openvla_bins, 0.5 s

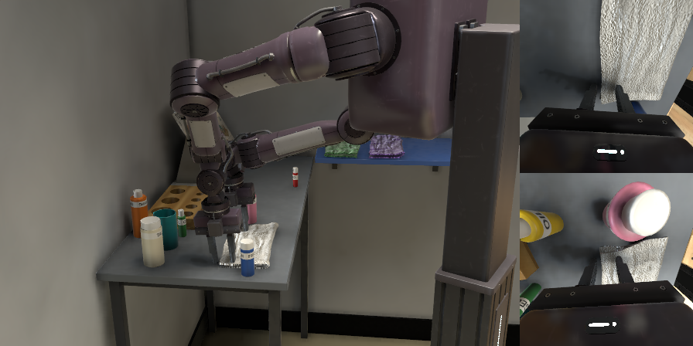R -61 149 1653, 12 94 31, 98 -7 -18, 34. L -89 210 1476, 12 94 31, 98 -6 -18, 34. Base. Camera 688, -2 -95 -32

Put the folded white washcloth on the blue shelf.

132 128 127 127 130 122 41 132 128 127 127 130 123 42 128 128 128
